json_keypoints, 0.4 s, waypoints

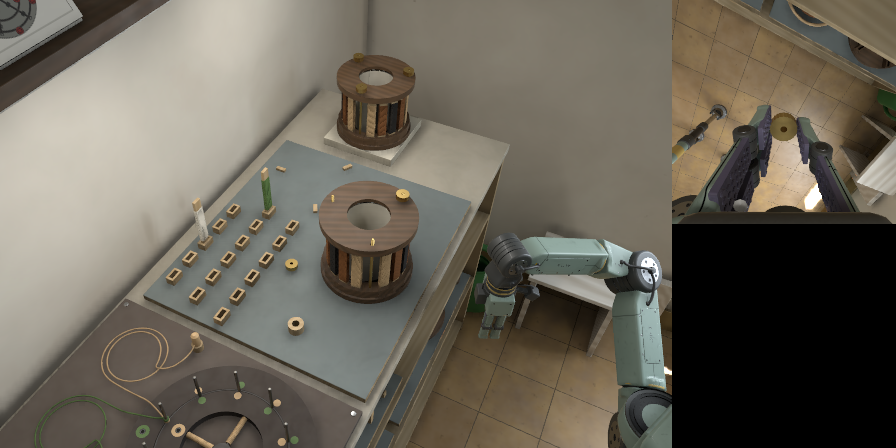R 598 84 732, 0 0 -100, 75 -66 0, 25. Base. Camera 175 868 1916, 54 -43 -72, -63 -78 0
{"arm": {"points": [598.6, 84.2, 851.8, 581.4, 98.6, 731.8, 615.3, 69.1, 731.8]}, "base": [0.0, 0.0, 0.000]}

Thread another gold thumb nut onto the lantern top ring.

{"arm": {"points": [598.8, 84.0, 854.7, 583.7, 96.5, 734.7, 613.2, 70.7, 734.7]}, "base": [0.1, 0.0, 0.000]}
